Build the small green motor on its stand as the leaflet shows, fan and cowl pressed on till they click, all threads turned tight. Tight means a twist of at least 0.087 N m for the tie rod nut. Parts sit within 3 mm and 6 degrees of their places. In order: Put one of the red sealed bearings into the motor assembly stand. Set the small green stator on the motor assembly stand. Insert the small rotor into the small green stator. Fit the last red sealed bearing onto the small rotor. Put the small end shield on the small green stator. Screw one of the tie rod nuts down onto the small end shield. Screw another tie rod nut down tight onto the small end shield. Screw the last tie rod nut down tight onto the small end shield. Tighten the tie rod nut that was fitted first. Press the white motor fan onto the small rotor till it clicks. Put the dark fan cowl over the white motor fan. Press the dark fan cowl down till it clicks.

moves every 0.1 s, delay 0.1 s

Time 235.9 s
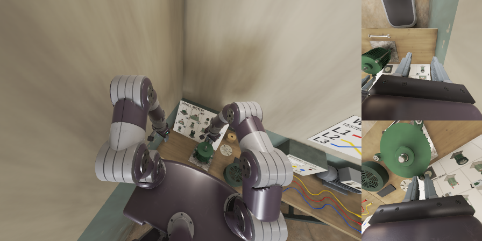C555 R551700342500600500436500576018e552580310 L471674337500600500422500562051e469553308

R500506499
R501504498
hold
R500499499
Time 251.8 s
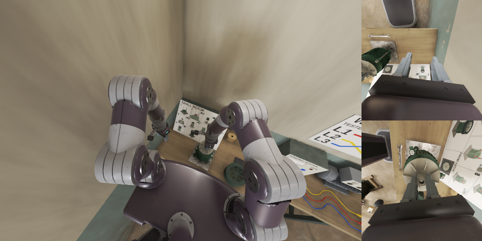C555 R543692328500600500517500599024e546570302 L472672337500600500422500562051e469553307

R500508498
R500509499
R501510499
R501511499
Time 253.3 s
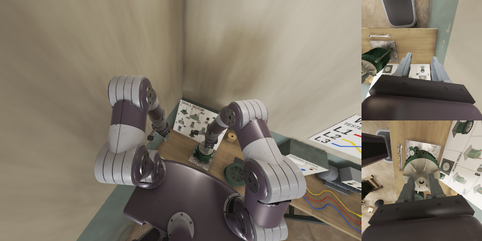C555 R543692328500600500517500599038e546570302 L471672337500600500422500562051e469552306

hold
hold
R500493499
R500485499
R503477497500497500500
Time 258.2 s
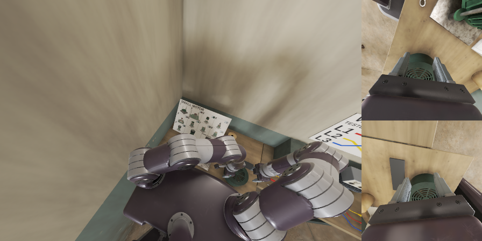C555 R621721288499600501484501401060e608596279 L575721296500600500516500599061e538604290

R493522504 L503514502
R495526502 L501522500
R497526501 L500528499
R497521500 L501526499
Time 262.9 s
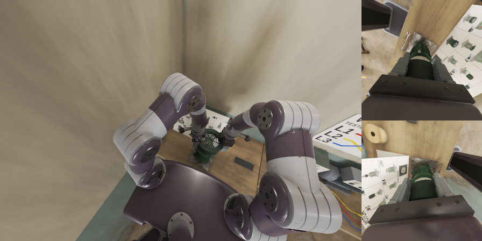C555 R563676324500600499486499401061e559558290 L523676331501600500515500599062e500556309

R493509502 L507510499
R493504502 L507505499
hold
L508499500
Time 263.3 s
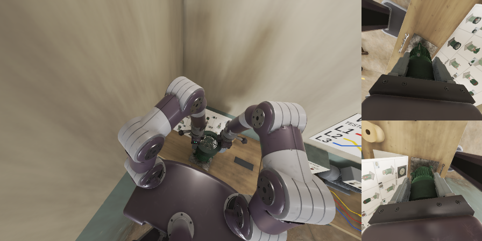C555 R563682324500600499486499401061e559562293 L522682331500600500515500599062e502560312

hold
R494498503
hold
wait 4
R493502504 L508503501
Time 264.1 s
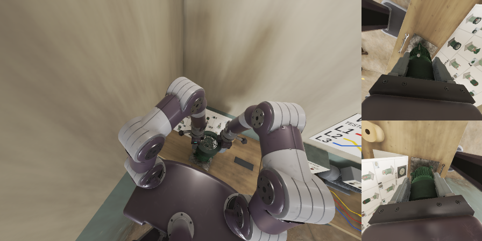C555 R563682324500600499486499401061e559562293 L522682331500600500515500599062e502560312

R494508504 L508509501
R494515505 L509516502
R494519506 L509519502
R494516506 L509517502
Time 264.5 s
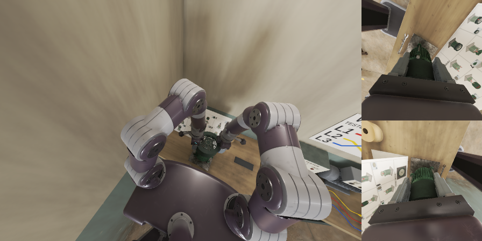C555 R563687324500600499486499401061e560566296 L522686332500600500515500599062e504564314

R494512504 L508513501
R493508503 L508509500
R493505502 L508505499
R494503503 L509504500
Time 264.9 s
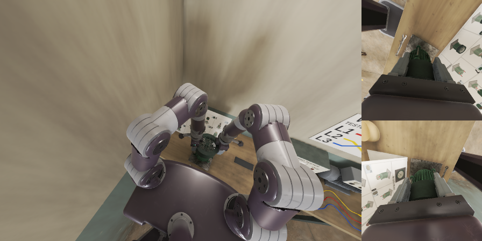C555 R563694324500600499486499401061e560572299 L522693332500600500515500599062e507570317

R494503504 L509504501
R494503504 L509504501
R494503503 L508504500
R494503503 L508504500
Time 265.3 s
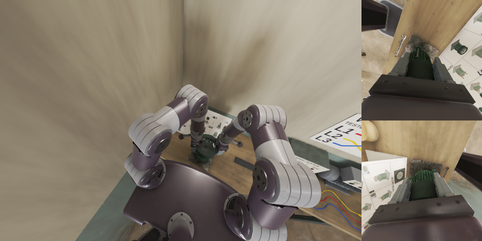C555 R563697325500600499486499401061e560574301 L522696332500600500515500599062e508572318

R494502503 L508503500
R493500503
hold
hold
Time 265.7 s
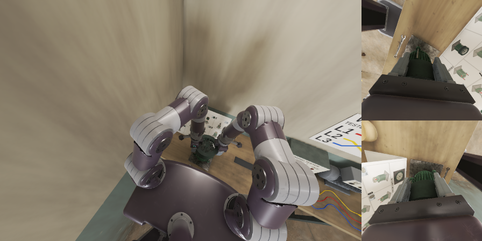C555 R563698325500600499486499401061e560575301 L522698332500600500515500599062e508573318

R498497501 L503498500
R503495499 L498496500
R506493497 L493494500
R508490495 L490490499
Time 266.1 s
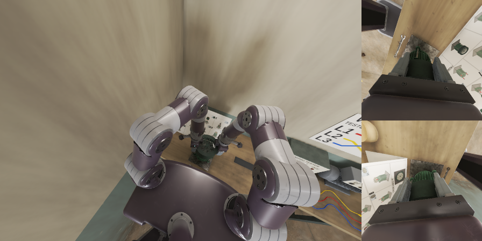C555 R563697325500600500485500401060e560574301 L522697332501600501515499599061e508573318

R505483496 L493483499
R502476498 L497476499
R499472498 L499472499
R498471499 L501471499
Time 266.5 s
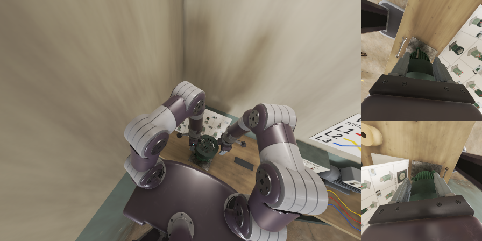C555 R566690324500600501484501401060e562568297 L519690332500600501516499599061e504566316

R493478500 L506478498
R488487501 L512486498
R485494502 L515494498
R484499502 L515500498
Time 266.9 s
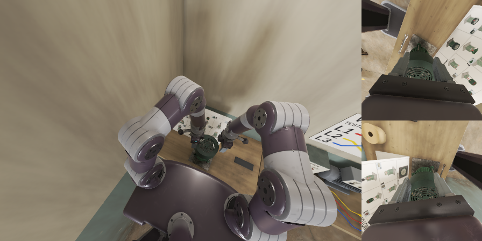C555 R563681324500600501484501401060e560561293 L522680332500600501516499599061e502560312

R489504501 L510505497
R494507500 L505507497
R497507499 L501507498
R499506498 L499506499
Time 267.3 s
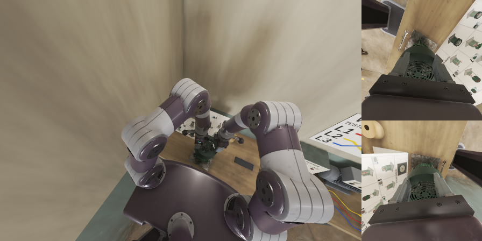C555 R558682325500600501484501401060e556562294 L527682331500600500516500599061e505562312

R500505499 L499504500
R500504499 L500503499
R499504499 L500504499
R499503499 L499504499
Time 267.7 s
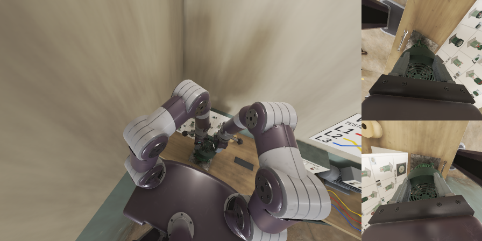C555 R558685325500600501484501401060e556564295 L527685331500600500516500599061e506563313

R499505499 L499505499
R500506499 L500506499
hold
hold
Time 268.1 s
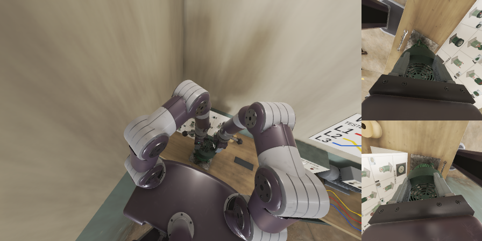C555 R559686325500600500484500401060e557565296 L527685332500600500516500599060e507564314

R500499499 L499500499
R500492499 L499492499
R503480499 L496480499
R507471497 L490470498500500500500
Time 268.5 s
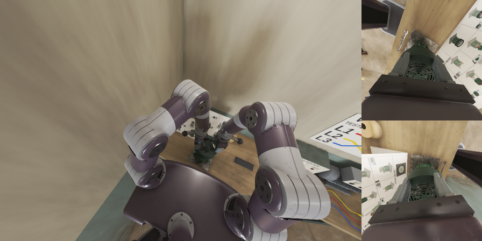C555 R558684325500600500484500401060e556564294 L527684331500600500516500599061e505563312

R517471494 L477471496
R528475493 L467476496
R534480494 L462481496
R535483495 L463483497
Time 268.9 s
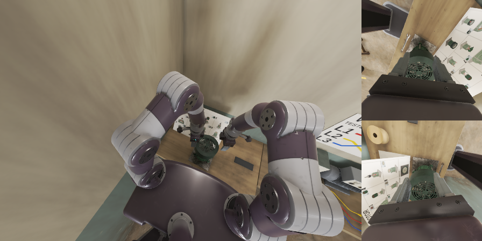C555 R566673324499600501484501401060e561555288 L518672331501600500516500599061e496553308

R527488496 L472487498
R516492497 L482492498
R507496498 L490496498
hold
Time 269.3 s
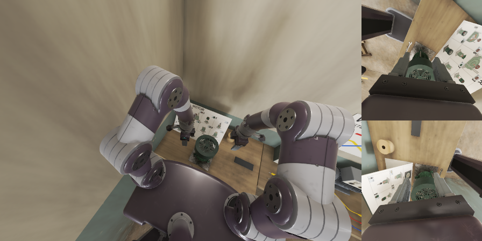C555 R577667322499600501484501401060e566552283 L506667330501600500516500599061e487547305

hold
hold
R500499499
hold
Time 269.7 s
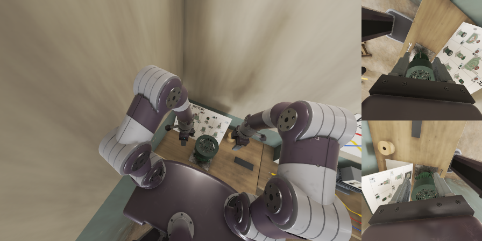C555 R578667322500600501484501401060e566552283 L505666330500600500516500599061e486547304

R501499498 L500500499
hold
hold
hold
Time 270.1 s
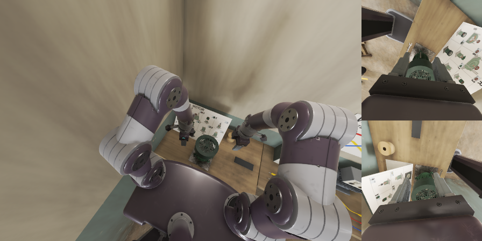C555 R578667322500600501484501401060e567552283 L505666330500600500516500599061e486547305

hold
hold
hold
hold
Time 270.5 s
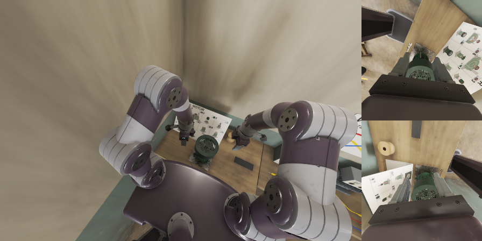C555 R578667322500600501484501401060e567552283 L505666330500600500516500599061e486547305

hold
hold
hold
hold
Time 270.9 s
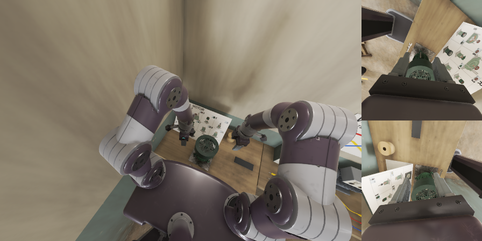C555 R578667322500600501484501401060e567552283 L505666330500600500516500599061e486547305

done
